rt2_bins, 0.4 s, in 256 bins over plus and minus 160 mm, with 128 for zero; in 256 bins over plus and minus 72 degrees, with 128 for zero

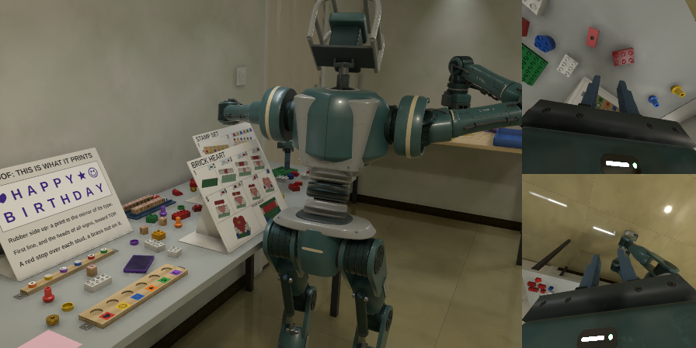R 339 -300 345, 1 1 -100, -88 -48 -1, 31. L 476 351 99, -1 -1 -100, -91 -41 2, 31. Base. Camera -1436 -425 633, 87 41 -27, 43 -90 2

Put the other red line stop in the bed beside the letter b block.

0 128 128 128 128 128 128 183 173 103 106 129 128 118 182 128 128 128
